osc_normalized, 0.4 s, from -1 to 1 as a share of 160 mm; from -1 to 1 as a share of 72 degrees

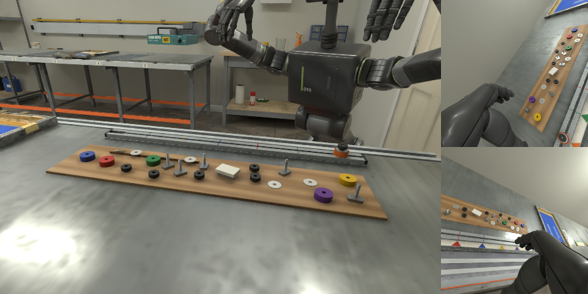R 481 -148 312, 0 0 -100, 100 0 0, 96, tips 15 -12 123, 21 106 124, 4 106 125, -13 107 122, -28 104 102. L 505 260 332, 0 -1 -100, -100 0 0, 96, tips 15 12 123, 21 -106 124, 4 -106 125, -13 -107 122, -28 -104 102. Base. Camera 1203 410 337, -68 -60 -42, -66 75 2

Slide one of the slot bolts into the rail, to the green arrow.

[0.001, -0.008, -0.002, 0.000, 0.000, 0.000, -1.00, 0.000, 0.000, 0.000, 0.000, 0.000, 0.000, 0.000, 0.000, 0.000, 0.000, 0.000, 0.000, 0.000, 0.000, 0.000, 0.001, -0.008, 0.001, 0.000, 0.000, 0.000, -1.00, 0.000, 0.000, 0.000, 0.000, 0.000, 0.000, 0.000, 0.000, 0.000, 0.000, 0.000, 0.000, 0.000, 0.000, 0.000, 0.317, -0.401, 0.164]
